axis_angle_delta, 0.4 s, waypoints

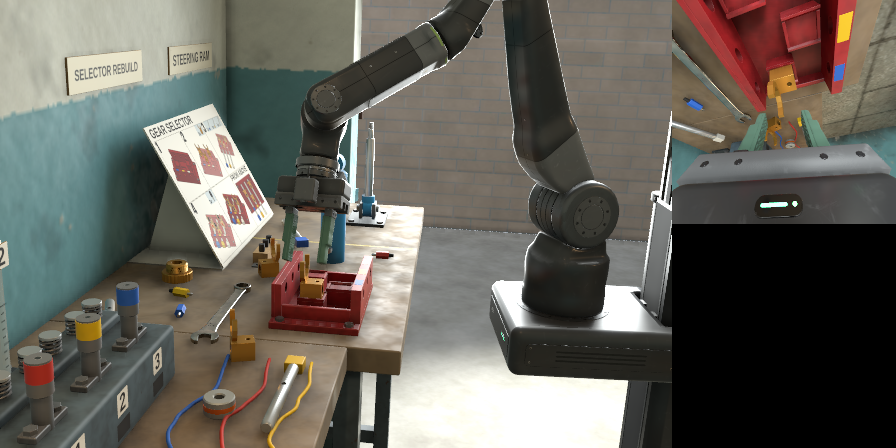R 516 194 114, 8 43 -90, -96 27 4, 47. Base. Camera 415 1327 477, 5 -96 -27, -100 -6 3

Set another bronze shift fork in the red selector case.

position: 2.1 6.2 0.3; rotation: -0.19 0.12 -0.97 28.7
base: 0.0 0.0 0.0
